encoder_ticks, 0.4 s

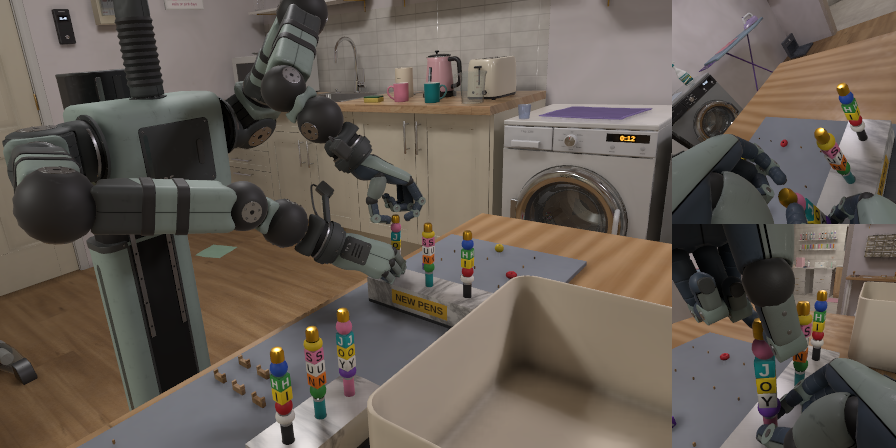R joints 88 23 79 97 22 23 -17, 541 104 67, -6 74 -67, 100 8 0, 2, tips 13 29 104, 13 49 105, 6 38 52, -8 36 47. L joints 136 1 46 100 68 -8 60, 544 114 141, 22 -14 -97, -53 -85 0, 12, tips 14 -22 90, 14 -56 91, 5 -36 61, -8 -34 55. Torso joints 643. Base. Camera 1003 -510 410, -65 69 -32, 74 67 -8
3055,2309,2946,3157,2303,2310,1855,2,13,29,104,13,49,105,6,38,52,-8,36,47,3596,2054,2568,3185,2825,1953,2726,12,14,-22,90,14,-56,91,5,-36,61,-8,-34,55,643,0,0,2048

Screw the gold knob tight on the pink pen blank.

3055,2308,2946,3156,2303,2310,1855,0,15,39,101,14,41,102,6,38,52,-8,36,48,3599,2057,2568,3191,2824,1953,2726,6,14,-25,90,14,-52,91,5,-36,63,-8,-34,56,643,0,0,2048
